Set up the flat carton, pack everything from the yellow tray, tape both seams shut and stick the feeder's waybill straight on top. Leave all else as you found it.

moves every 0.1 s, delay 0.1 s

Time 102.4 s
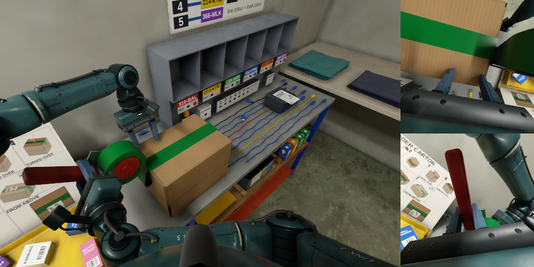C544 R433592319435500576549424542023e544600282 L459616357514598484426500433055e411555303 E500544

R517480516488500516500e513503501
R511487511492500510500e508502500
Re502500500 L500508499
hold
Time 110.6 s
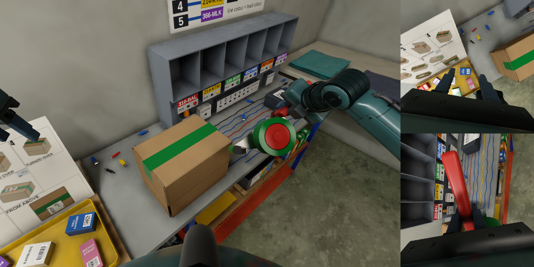C544 R566595368490576565567553448022e615576274 L405575324500596526600499500056e368539247 E500544

R526529470484523508500
R526529470485522508500
R525529469485522509500
R525529469485523509500
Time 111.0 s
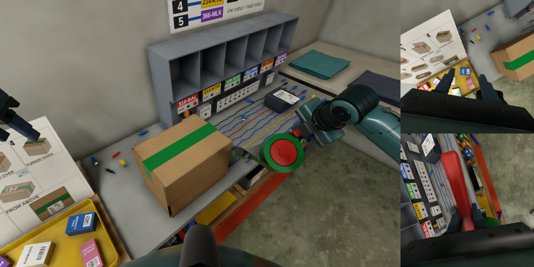C544 R577608355499588548539545420022e619578267 L405575324500596526600499500056e368539247 E500544

R525528469484523509500
R525528469484522508500
R518521476488517507500
R508510488
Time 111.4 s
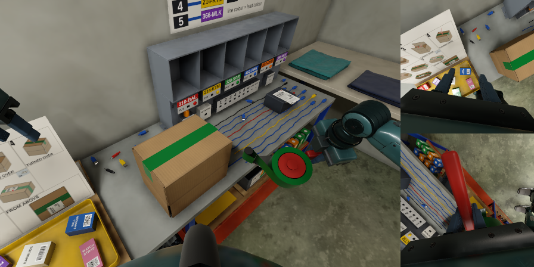C544 R587619344501595530509530405022e621578262 L405575324500596526600499500056e368539247 E500544

R502501497
L500500500
R499498500500500501500
hold
R499498500499500502500
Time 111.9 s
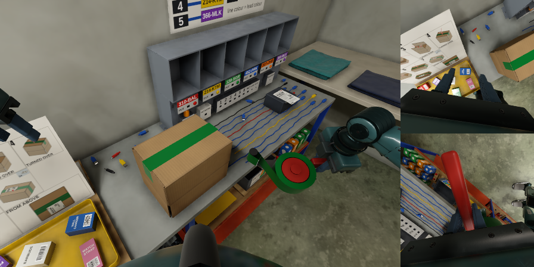C544 R589622341501597526501526403022e621578260 L405575324500596526600500500056e368539247 E500544

hold
hold
B500499501
B501496505
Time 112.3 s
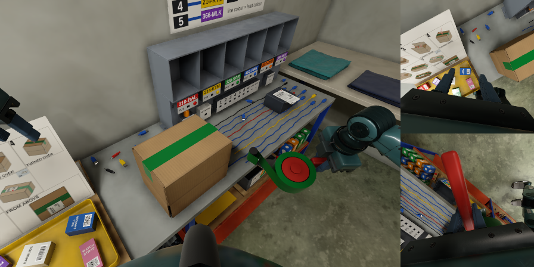C544 R589621341500597525501525403022e621578260 L406575324500596526600500500056e368539247 E500544

B503492511
B505487517
B507482523
B509478528
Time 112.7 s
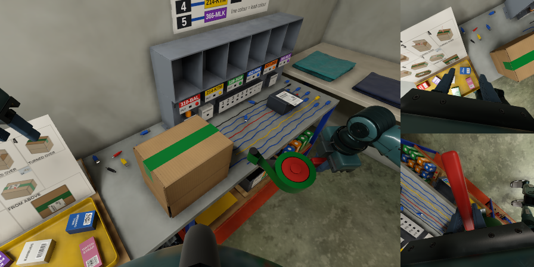C544 R589621341500597525501525403022e622578262 L406575324501596526600499500056e369539246 E500544

B510475533
B512472537
B513469541
B514467544
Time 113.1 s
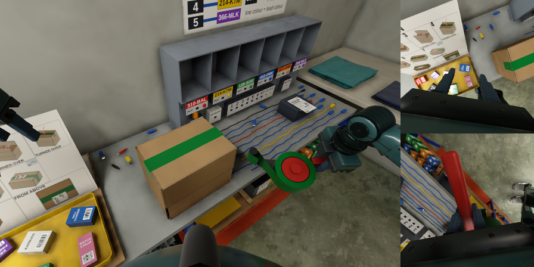C544 R589621341500597525501525403022e623579263 L406575324500596526600499500056e369539246 E500544

B514465546
B515463548
B516462549
B516462550
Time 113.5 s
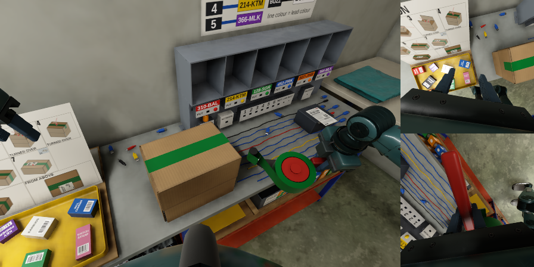C544 R589621341500597525501525403022e623579263 L406575324500596526600499500056e369539245 E500544

B516462550
B516463549
B515464548
B514466545
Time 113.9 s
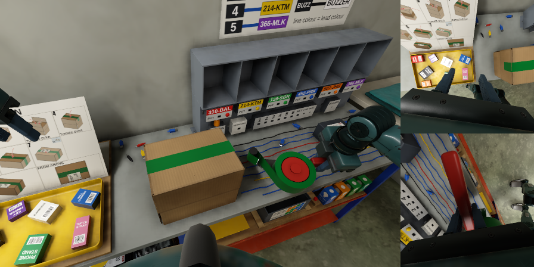C544 R589621341500597525501525403022e621579260 L406575324500596526600499500056e368539247 E500544

B513468542
B512471538
B511474534
B509478529
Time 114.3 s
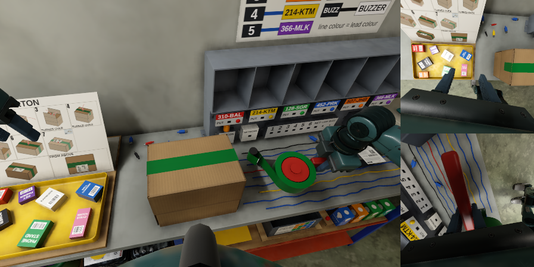C544 R589622341500597525501525403022e622578262 L405575324500596526600500500056e368539246 E500544

B507481525
B505485519
B504490514
B502495507
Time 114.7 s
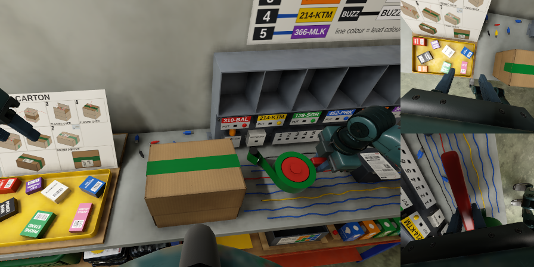C544 R589622341500597525501525403022e621578261 L405575324500596526600500500056e368539247 E500544

hold
hold
hold
hold
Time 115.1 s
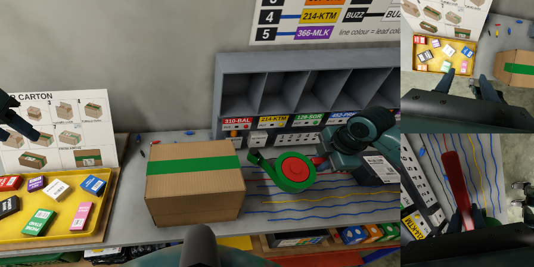C544 R589621341500597525501525403022e621578260 L406575324500596526600500500056e368539247 E500544

hold
R525505496492505502500
R550512493484510502500
R562515492482512502500
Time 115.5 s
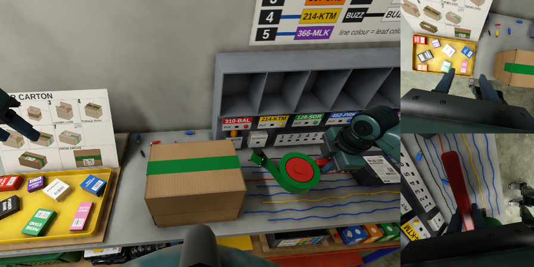C544 R599624340500599514494514401022e622577261 L406575324500596526600499500056e368539247 E500544

R559517493485512502500
R556520494491513502500
R552526496497513501500
R539536498500509500500
